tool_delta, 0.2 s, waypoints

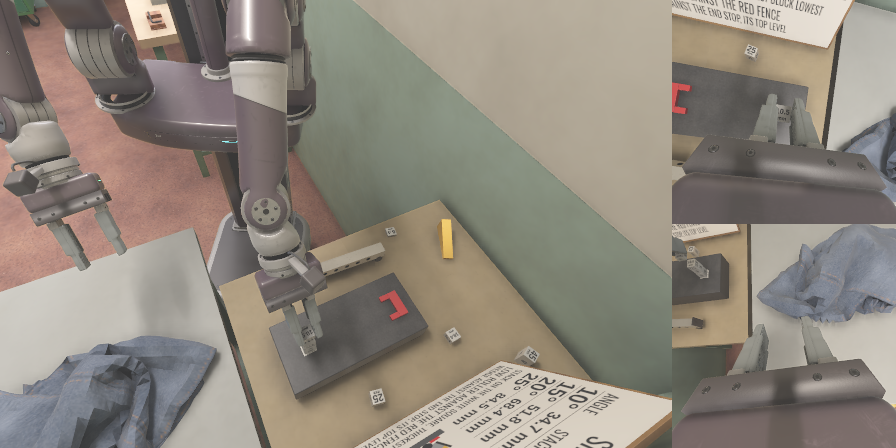R -361 496 290, 35 74 -57, -86 1 -51, 46. L -27 562 191, 26 81 -52, -90 0 -44, 21. Base. Camera 701, 3 81 59, 100 -4 0

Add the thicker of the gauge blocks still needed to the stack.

R500499500500500499500 L497501505500500499479 B500500500
